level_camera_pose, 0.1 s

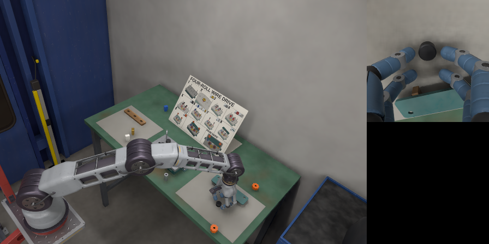R 279 1136 785, -1 100 1, -51 -1 86, 34, tips 18 -24 146, 18 26 146, -18 24 146, -18 -25 146. Base. Camera 1156, 6 65 76, 100 -9 0
R570784446499600501449499586034t500500500i500500500m500500500r500500500 B500500500

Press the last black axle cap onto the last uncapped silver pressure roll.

R570784446500600501449499586034i500499501r500501501
